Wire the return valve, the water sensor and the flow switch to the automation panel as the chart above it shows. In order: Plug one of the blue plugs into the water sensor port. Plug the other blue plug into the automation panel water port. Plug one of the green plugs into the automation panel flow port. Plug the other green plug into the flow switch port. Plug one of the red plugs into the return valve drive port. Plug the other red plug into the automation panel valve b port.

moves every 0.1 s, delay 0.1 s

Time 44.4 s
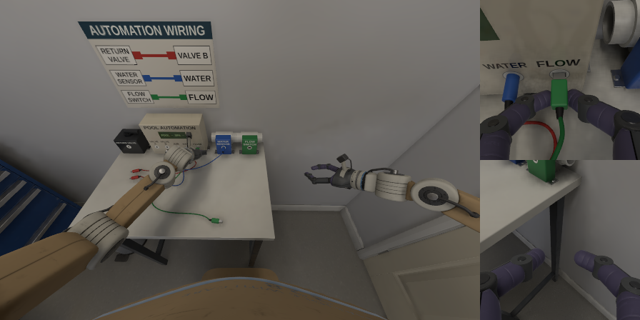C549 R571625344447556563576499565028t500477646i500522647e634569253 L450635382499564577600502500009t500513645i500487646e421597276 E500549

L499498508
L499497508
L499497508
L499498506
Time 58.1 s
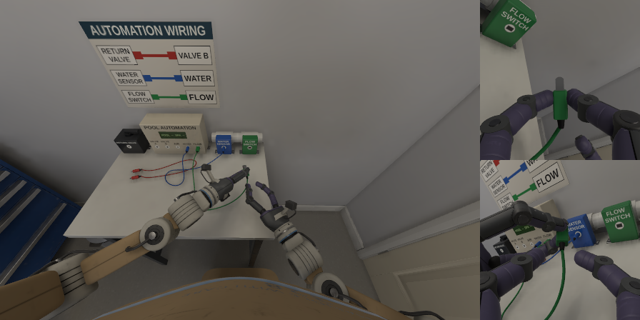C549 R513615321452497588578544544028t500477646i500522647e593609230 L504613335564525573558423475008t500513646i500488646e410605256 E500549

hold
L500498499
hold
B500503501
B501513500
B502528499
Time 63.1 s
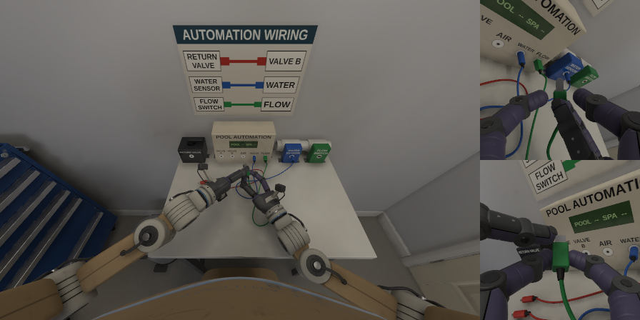C549 R508614333451496587579541546009t500487645i500513646e588610239 L500609332563525573559423475027t500522646i500479647e406606250 E500549

R529505504497505494500 L459487488503502506500
R539507507496507493500e522493499 L456495494504503511500
R545508509496508492500 L457503502505504514500e462476498
R548508509495508491500 L460509508505505516500e470478498
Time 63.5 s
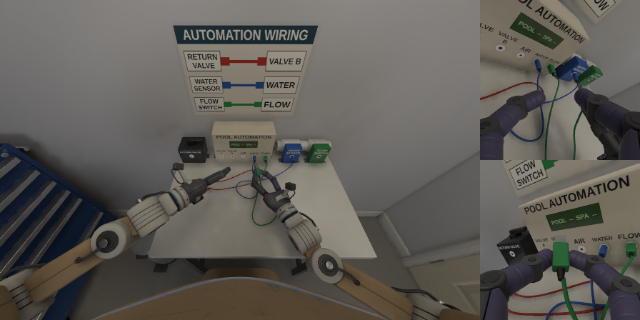C549 R523617336459504591586535538009t500487645i500513646e597607239 L482606329562529573566431470028t500522646i500478647e388597248 E500549

R549508508494508491500 L463512509505506516500
R550508509494508491500 L463512510506506517500
R549508509494507491500 L464513511506506516500
R549509509494507491500 L464514512505506516500
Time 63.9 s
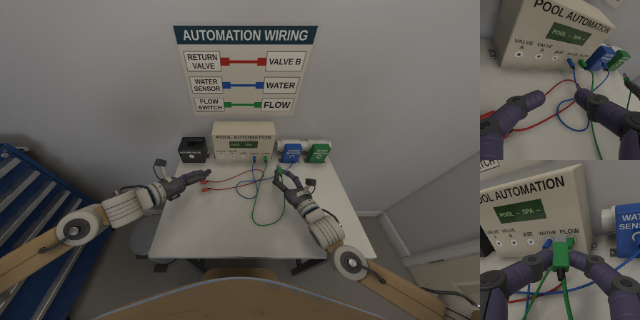C549 R544621340470517594594525525009t500487645i500513646e608602237 L465612333560538570578452459028t500522646i500478647e378587248 E500549

R549509509494507491500 L464514511505507516500
R549508509494507492500e523484506 L464513510505507516500
R549508509493506492500 L464513511505508516500
R549508510492506492500 L465514511504508516500
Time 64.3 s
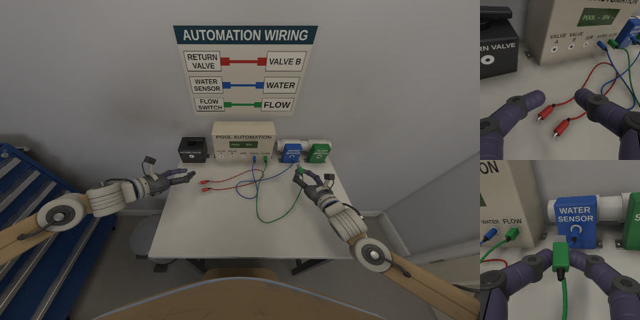C549 R565626345482529594598515514009t500487645i500513646e618595239 L449618338557546567582475448028t500522646i500478647e372578249 E500549

R547510512492506493500 L467513510504508514500
R545511515492506493500 L469511509504507513500
R539512521492506493500 L474509507503506511500
R529512525493505494500 L482506505502504508500
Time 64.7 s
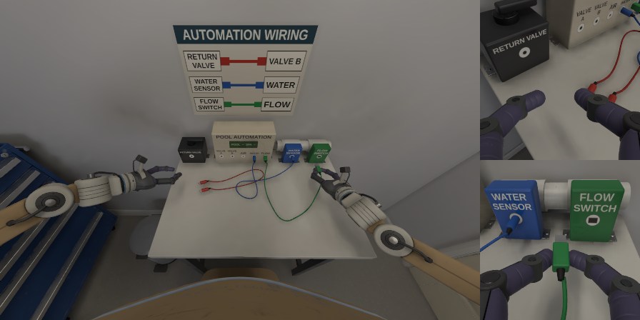C549 R584630350493540592600506505009t500487645i500513646e623590241 L437624342555553564579493439028t500522646i500478647e370575250 E500549

R516509525495503496500 L491503502501502504500
R506504520497502498500
R501500510
R500499503499500500500e500498507
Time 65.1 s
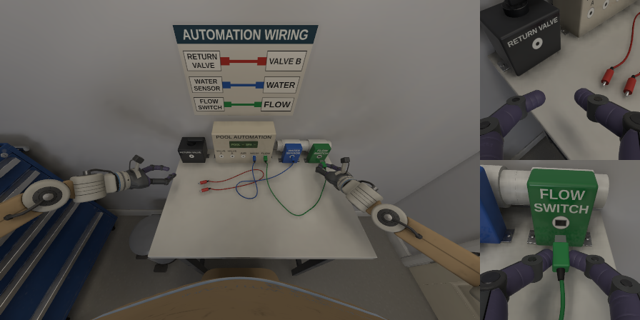C549 R592635360500546589600500500009t500487645i500513646e620590249 L432626344554556563576500435028t500522646i500478647e369573251 E500549

hold
hold
hold
hold
R499499501500501499500
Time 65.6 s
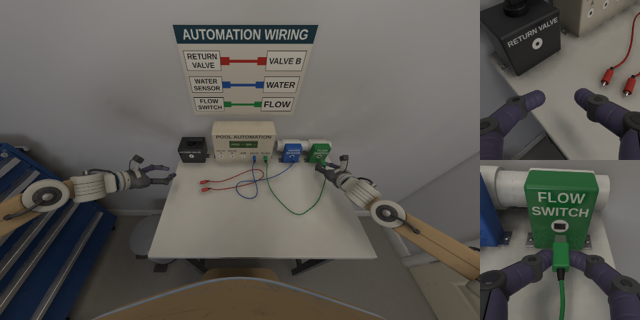C549 R592635361500547588600500500009t500487645i500513646e621589250 L432626344554556563576500436028t500522646i500478647e369573251 E500549

R498499504500502497500
R499499505499502497500
R499498505499502498500
R500498504
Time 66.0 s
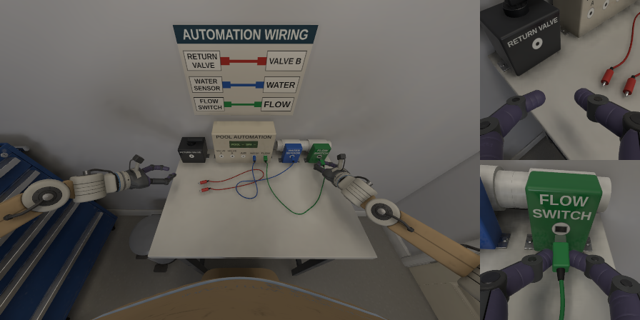C549 R592635363504548588600497498009t500487645i500513646e618591253 L432626344554556563576500436028t500522646i500478647e369573251 E500549

R500499503
R500499503
R500498503
R501498503
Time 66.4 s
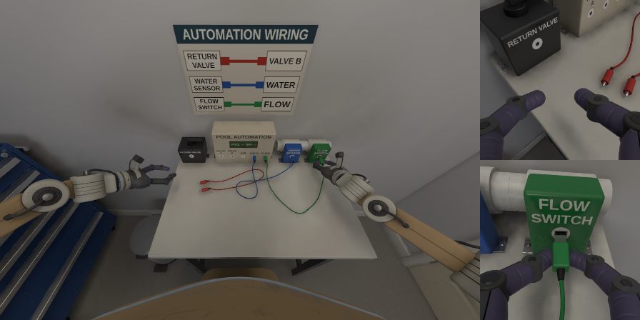C549 R591635365505548588600496497009t500487645i500513646e617591254 L432626344554556563576500436028t500522646i500478647e369573251 E500549

R500499504
R500499506
R500498508
R500498509
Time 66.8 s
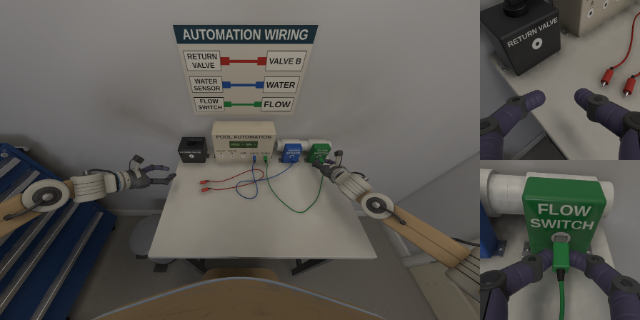C549 R591635367505548587600496497009t500488645i500513646e616591255 L432626344554556563576500436028t500522646i500478647e369573251 E500549

R500498508
R501498508501500500500t500523488 L500499500
R501497509
R500498507
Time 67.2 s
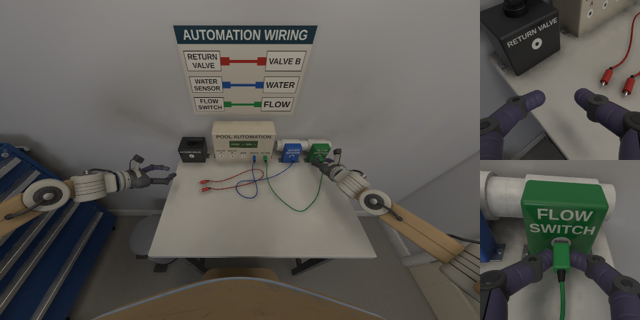C549 R591635370505548588600496497009t500488645i500514646e615592258 L432626344554556563576500436028t500522646i500478647e369574252 E500549

Rt500524487i500464479 L500499499
R501498502
R501498498
R500498497
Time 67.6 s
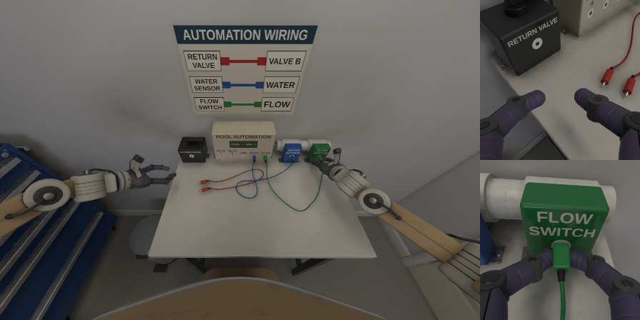C549 R591635369505548588600496497009t500488645i500514646e615592257 L432626344554556563576499436028t500522646i500478647e369573252 E500549

R500498496
hold
hold
R500499499t500519491i500471485 L504499498501503500500
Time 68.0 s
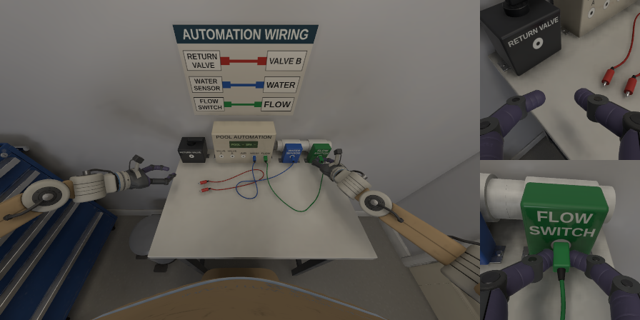C549 R591635368505548588600496497009t500488645i500514646e615592256 L432626344554556563576500436028t500522646i500478647e369573250 E500549

R499499500t500507497i500489496 L508500498502506499500t500495499i500507498
Rt500499500i500501500 L512502498503510498500t500496500i500504500
R500497498t500497500i500503500 L514504498503513497500t500493498i500511497
R500490493t500496500i500503500 L516507498503515497500t500500501i500500501
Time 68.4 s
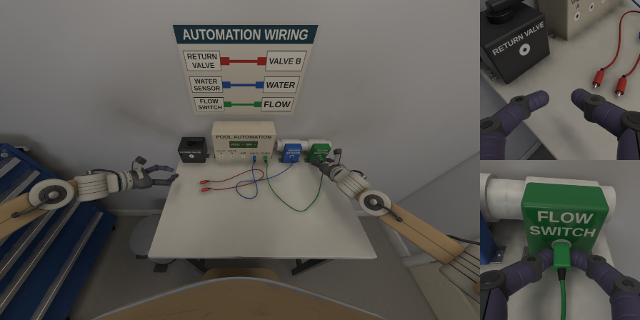C549 R591635369505548588600496497013t500486645i500516646e615592256 L436627343561553559569500428020t500518645i500482646e370575252 E500549

R499482486500499500500 L517508498503516496500t500494498i500509497
R495477478500495500500e521485488 L517509498503516496500t500502501i500496501
R491478473499490500500t500499500 L517511497502516496500i500497501
R488484474498485501500t500498500 L516511498502516496500
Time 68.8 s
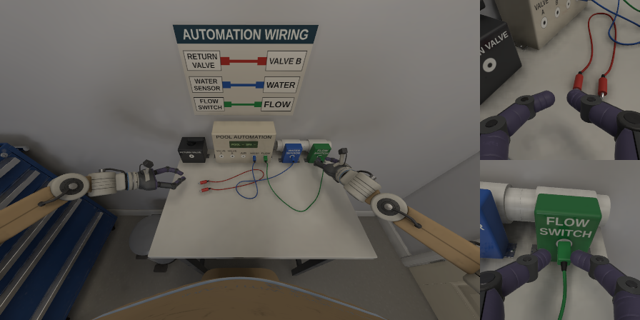C549 R589627360498548588600496504018t500483645i500518646e624586251 L444632342578546542547500412016t500517645i500485645e377579261 E500549

R487492479497481501500t500495501i500504500 L513510499502514497500
R486496482497480501500 L510508499501511497500
R484499483497480501500 L507506499501508498500
R484500484497480501500
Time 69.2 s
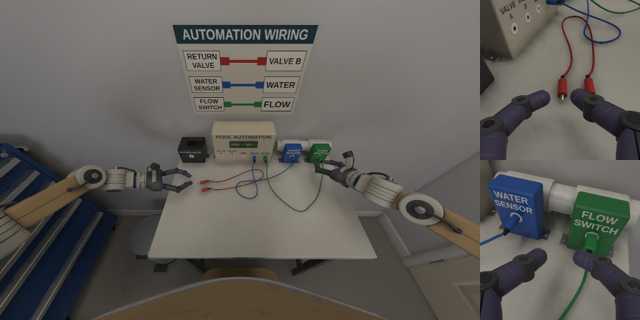C549 R582625352475551582595498531026t500478646i500521646e631578247 L449636342586541529532500405019t500518646i500483646e383579271 E500549

R484500484497479500500t500499500 L501500498500501500500
R484500485497480500500
R485499486497482500500
R487499488497485500500
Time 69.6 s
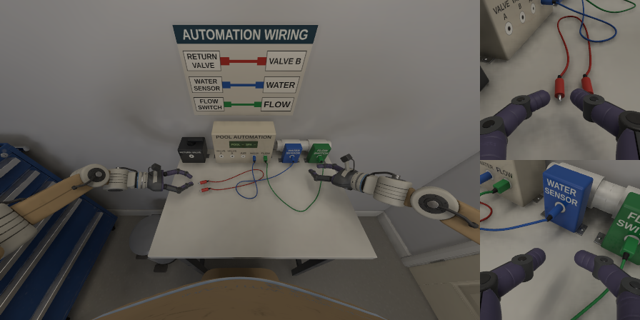C549 R575626346455554571584499554028t500478646i500522646e633574248 L449636342587541528531500405019t500518646i500483646e384579271 E500549

R491499492498489500500
R496499495
R499499497500498500500
hold
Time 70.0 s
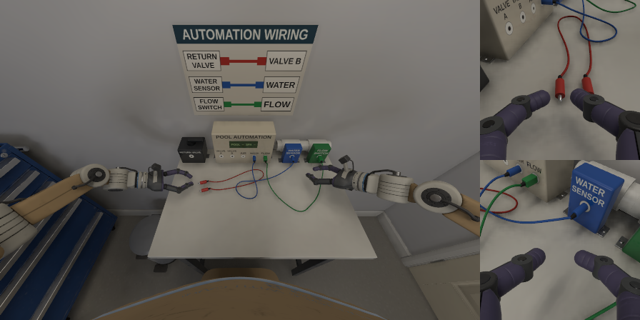C549 R572626343447556564577500564028t500477646i500522646e633573250 L449636342587541528531500405019t500518646i500483646e384579271 E500549

hold
L504502501
L510505503
L514509504500501500500
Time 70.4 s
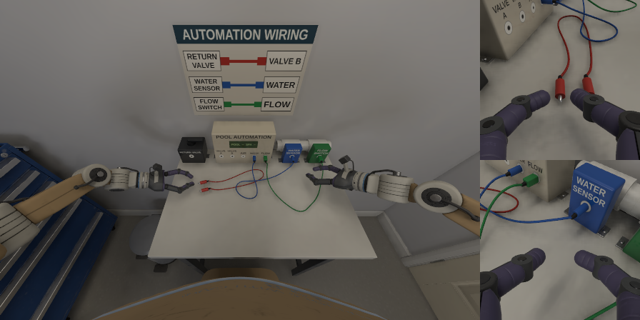C549 R572626343447556564577500564028t500477646i500522646e633573250 L451638343587541528531500405019t500518646i500483646e386580273 E500549

L516512504
L515513504
L512513502
L507510501
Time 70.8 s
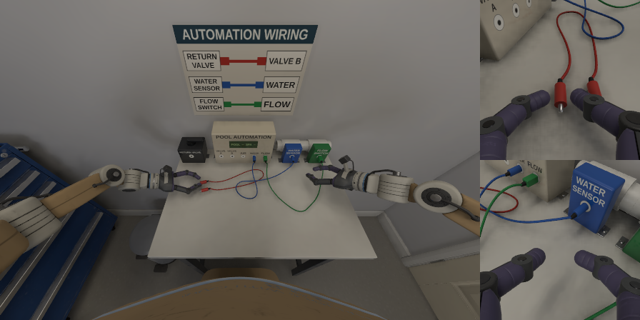C549 R572626343447556564577500564028t500477646i500522646e633573250 L457643344587541527530500404019t500518646i500483646e391582276 E500549

L504507500t500496500i500504500
L501504499
Lt500496500i500504500
Lt500495500i500504500
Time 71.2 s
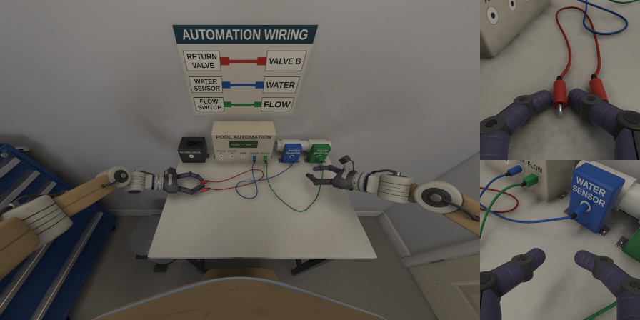C549 R572626343447556564577500564028t500477646i500522646e633573250 L458646345587541527530500404013t500516646i500486646e395583278 E500549

L499501499t500495500i500504500
Lt500499500i500501500
Lt500490496i500514494
R498498499 L499500499t500480490i500527485
R491496497500497500500 L496490497t500473484i500535477
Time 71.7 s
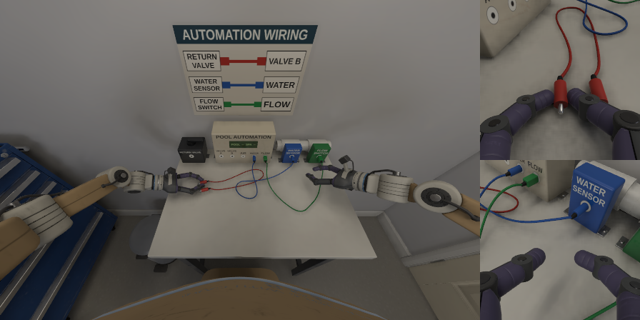C549 R572626344447556564577500564028t500477646i500522646e633573250 L458646345587540527530500404010t500515647i500488646e395583279 E500549

R483494495500494500500 L492478496502501501500t500474485i500534479
R473490492500490499500 L490472495507503500500t500480490i500528485
R464488489500487499500 L489472495513506500500t500484492i500524488
R459487489500485500500 L490473495517507500500t500482492i500525487
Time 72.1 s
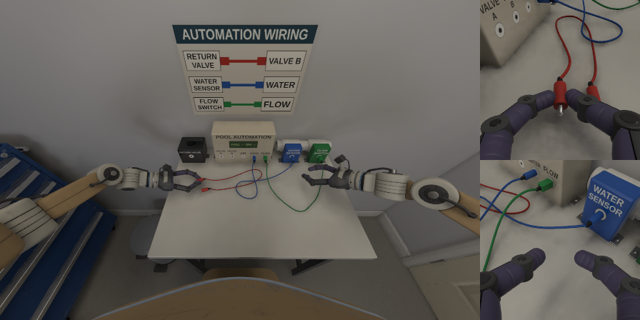C549 R565624341442556559571500571028t500477646i500522646e632573252 L456639344587540527528505404007t500512645i500489645e389581275 E500549

R456486489499484500500e487503525 L492474495518508500500t500488495i500518492
R454487488499483500500e485502529 L494474494518508500500i500516493
R453487489500483500500 L497474494519507500500t500485494i500520491e487490495
R454489489500483499500 L505478492518507499500t500488495i500516493
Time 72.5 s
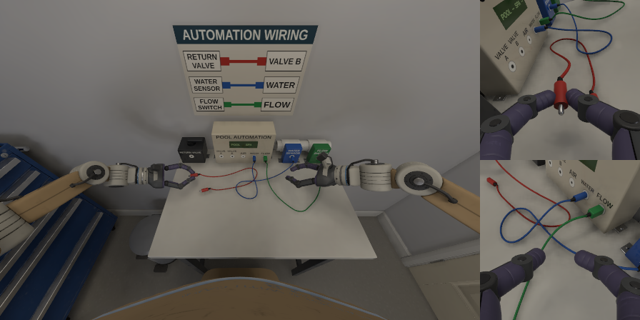C549 R546619337430557543553500585028t500477646i500522646e627575261 L452628342590534527517530406008t500513646i500489646e382577271 E500549

R454489489500483499500 L514482492519507499500
R456492491499484500500 L521489493519506499500
R459495494499485500500 L524494494519505500500
R468499497500488500500 L526498494519505500500
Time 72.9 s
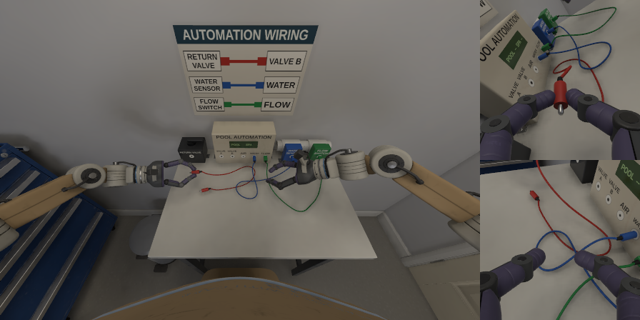C549 R526615332422557525531500595028t500477646i500522646e617577274 L458621340593526527509554417008t500513646i500489646e380577269 E500549

R478501498500492499500 L526501494519505500500
R489501498 L526502495519505500500
R497499499500499500500 L526502495519504500500
R501499499 L527501495519504500500
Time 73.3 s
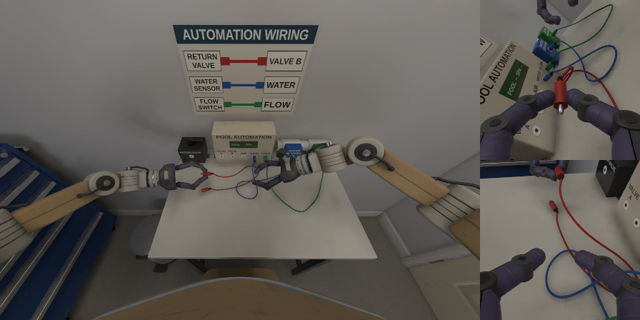C549 R516616331420558515518500598028t500477646i500522646e609577281 L469621338595519526503576435008t500513646i500489646e384581269 E500549

L526501495519503500500
L526502496519503500500
L526502495519502500500
L526501495519502500500
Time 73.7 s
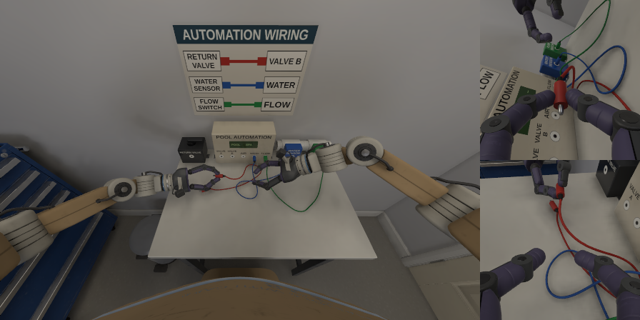C549 R516616331420558514518500598028t500477646i500522646e609577281 L480622336596511525500591459008t500513646i500489646e390585271 E500549

L525501495519502500500
L525500495518501500500
L523499495516501500500
L521498495513501500500
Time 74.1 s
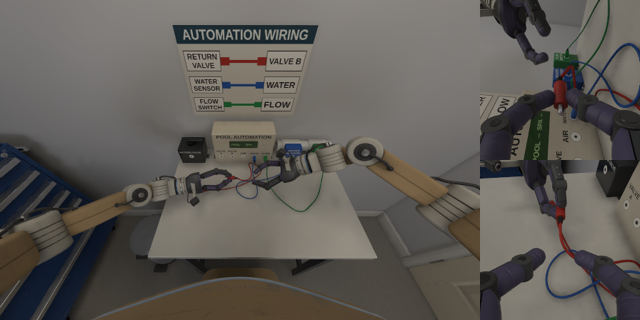C549 R516616331420558514518500598028t500477646i500522646e609577281 L492623334597503524499599489008t500513646i500489646e398590273 E500549

L518497496508500500500
L511498497503500500500
hold
hold
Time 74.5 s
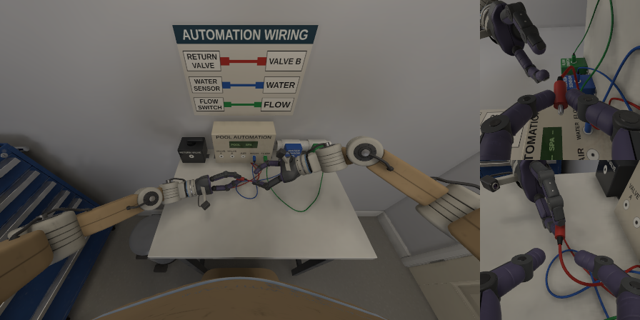C549 R516616331420558514518500598028t500477646i500522646e609577281 L498622333597501524499600500008t500513646i500489646e401591273 E500549

hold
B500501502
L500498499 B499503510
B498506523
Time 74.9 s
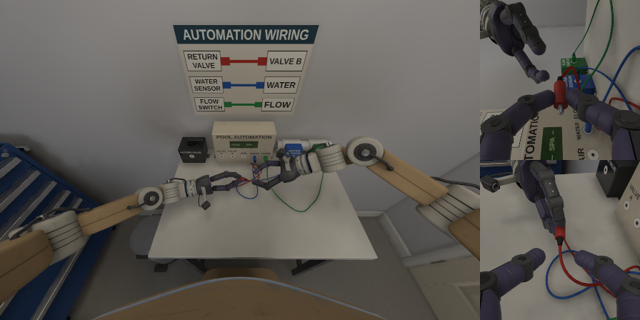C549 R516616331419557514518500598028t500477646i500522646e608577281 L498622333597501524499600500008t500513646i500489646e401591273 E500549

B496509536
B494511547
B493513557
B492516567
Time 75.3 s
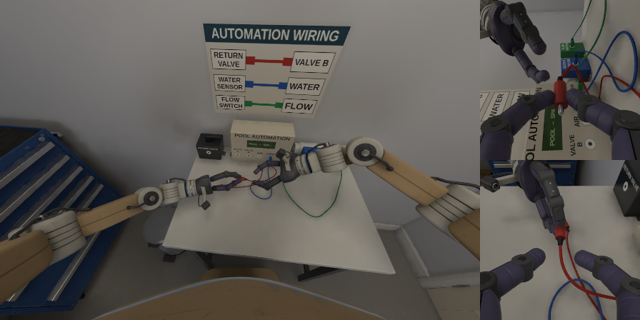C549 R515616331419557514518500598028t500477646i500522646e611577279 L498622333597501524499600499008t500513646i500489646e403591276 E500549

B492517571
B491518575
B491518574
B491518573
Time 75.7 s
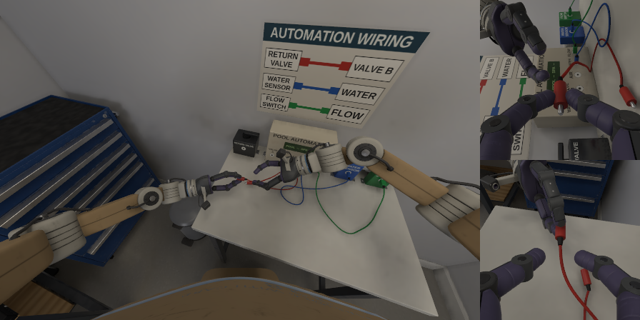C549 R516616331419558514518500598028t500477646i500522646e611577278 L499622333597501524499600499008t500513646i500489646e404591277 E500549

B492516567
B493515560
B494512549
B495510540
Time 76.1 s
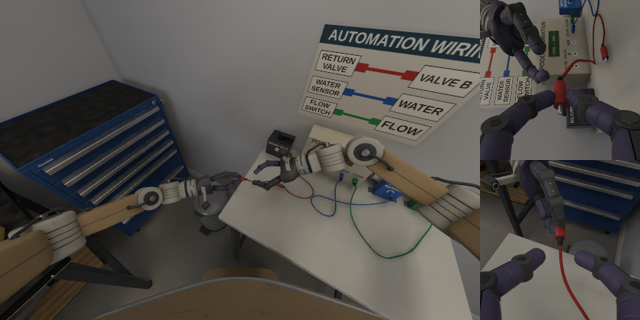C549 R516616331420558514518500598028t500477646i500522646e609577281 L499622333597501524500600499008t500513646i500489646e402591274 E500549

B497506527
B499503513
hold
hold
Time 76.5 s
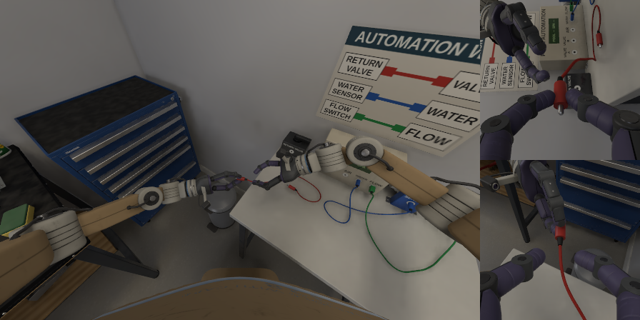C549 R516616331420558514518500598028t500477646i500522646e609577281 L499622334597501524500600500008t500513646i500489646e402591274 E500549

hold
hold
hold
R493502500500499500500
R486506502500498500500
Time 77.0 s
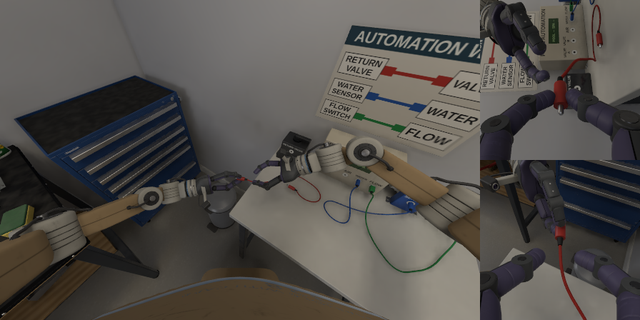C549 R516616331420558514518500598028t500477646i500522646e609577281 L499622333597501524499600500008t500513646i500489646e401591274 E500549

R481509504500497500500
R479509504501496500500
R480507503
R484505501500499500500t500505500i500495500
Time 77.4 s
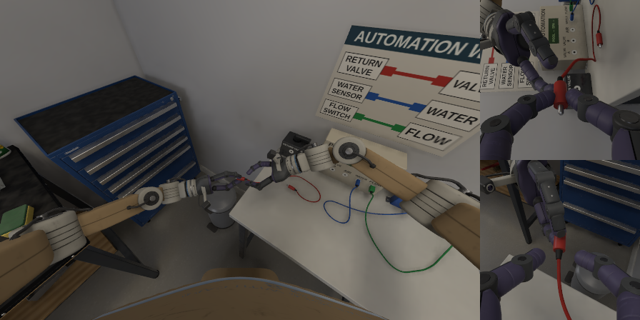C549 R507620333419557510513500599028t500477646i500522646e600579286 L499622333597501524499600499008t500513646i500489646e401591273 E500549

R490502499
R496499499t500505500
R499498499t500505500i500495500
R500497499t500505500i500495500 L500497499t500491496i500513495
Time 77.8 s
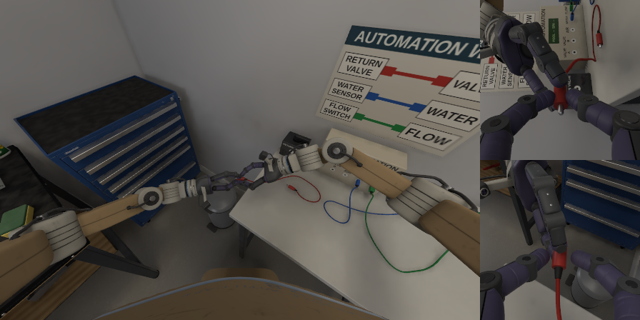C549 R504622334419557510512500599018t500483646i500517646e598579287 L499622333597501524500600500008t500513646i500489646e401591273 E500549

Rt500505500i500495500 Lt500497499i500504499
R500497499t500501500i500495500 L500497499t500501500i500499500
R500497499t500505498i500494498 L501497499t500503500i500497500
R500497499t500515493i500480490 L499497498t500505500i500495500
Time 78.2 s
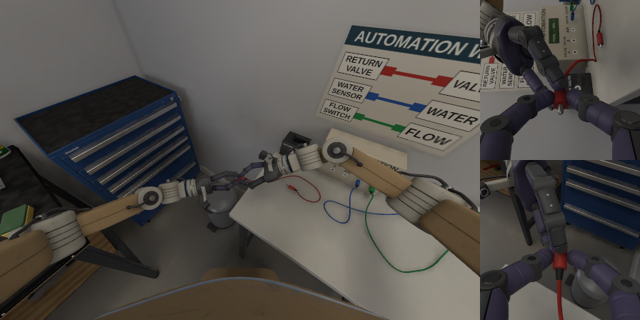C549 R504621334419557510512500599011t500486647i500514647e598579287 L499622333597501524499600499010t500514646i500487647e401591274 E500549

Rt500524487i500468480 L490497496t500509500i500491500
Rt500526485i500464477 L479498494t500506500
R503499500500504500500t500525486 L466499492498499500500i500495500
R507500502500508500500 L458499491496498500500
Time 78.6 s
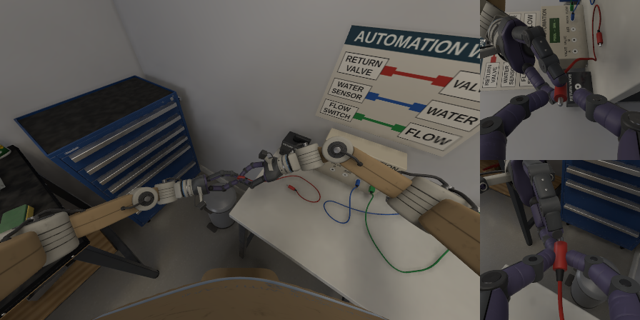C549 R503621334419557510512500599007t500488645i500512646e598579287 L494621332597501524499600500026t500522646i500480646e397590272 E500549

R511501504500512500500 L460499494491496501500
R513502506501515500500 L468500497485495501500
R516503508501518500500 L474499500483493500500
R517502508500519500500 L480499501483492500500
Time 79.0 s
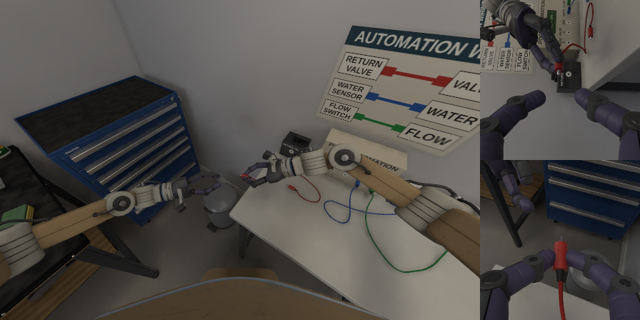C549 R508622336422558524529500596007t500488645i500512646e602582282 L478622330595506529498599485028t500522646i500478647e386587265 E500549

R517503508500519500500 L482500501483492500500
R516503508500518501500 L483499502484492500500
R516503508500519501500 L483499502483492499500
R516502508501519500500e503508488 L483500503484491499500
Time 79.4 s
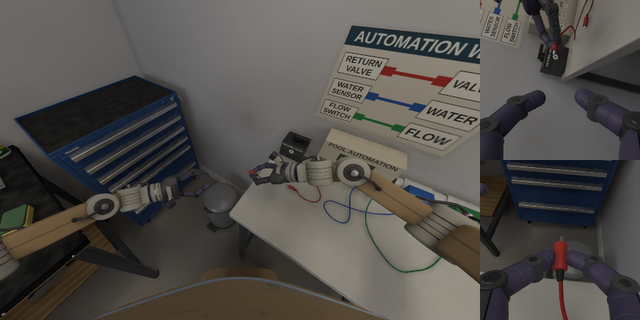C549 R515624341431558544554501584007t500488645i500512646e606587275 L469622332591515538502592461028t500522646i500478647e380584259 E500549

R516503508501519499500t500522489i500468481e501508490 L483500503484491499500
R515503508501519500500t500524487i500465478e498509490 L484499503484491498500
R515502508500519500500e495510490 L484500503484490498500
R515502509500519500500e492511491 L484499504485490498500
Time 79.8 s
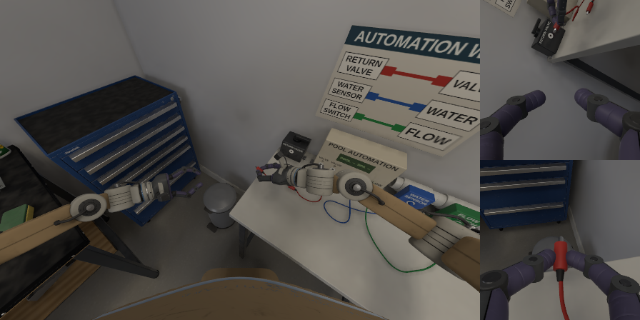C549 R522625346446557562575500566007t500488645i500512646e607590269 L461623334586523545510579440028t500522646i500478647e376582256 E500549

R515503509501519500500e491511493 L484500504485489498500
R515503509501519500500 L485500504485489497500
R515502509501519500500 L485500504485489497500
R515503509501519500500 L485500504485489497500e495492499
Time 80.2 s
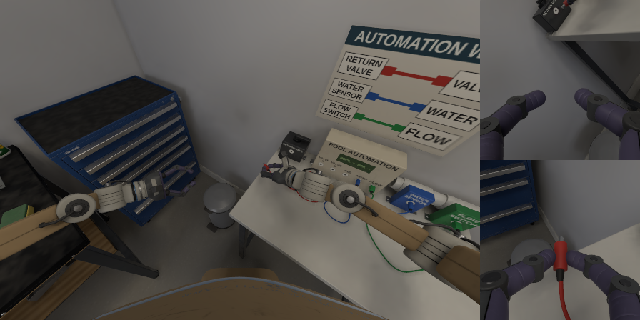C549 R530627351468557575592501539007t500488645i500512646e603596266 L453624337579532553526560425028t500522646i500478647e373579252 E500549

R515503509500519499500 L484499504486489497500e495492499
R515503510500520499500 L485499504486488496500e496494499
R515503510501519499500 L485500504486488496500
R515503511501519499500 L485500504487488496500
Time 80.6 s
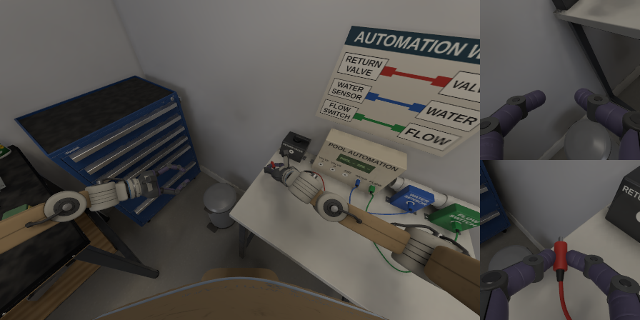C549 R537629355490558581599501512007t500488645i500512646e597596269 L446625339571540558542541419028t500522646i500478647e371576251 E500549

R515502511501519500500 L486499504487488496500
R514502512501520500500e478490524 L485499504486487495500
R514503512501519499500e476490523 L486499504487487495500
R514503513501519499500e473491520 L486500504487487495500
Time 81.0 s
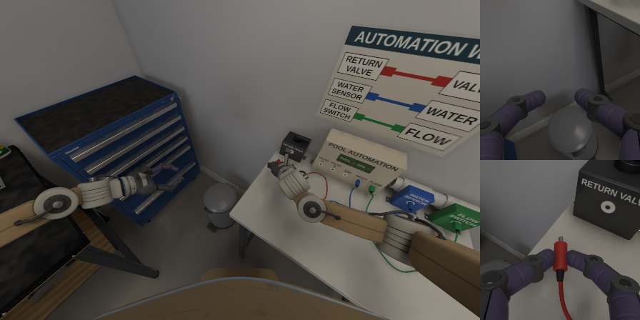C549 R544631360513558581599501484007t500488645i500512646e589593278 L439625341563548561559521422028t500522646i500478647e369574251 E500549

R513503512500519499500 L486500504488488495500
R513503513500520500500 L487499504489488496500
R512504513500518500500 L490499503492490497500
R511503513500516500500 L493499502494493498500
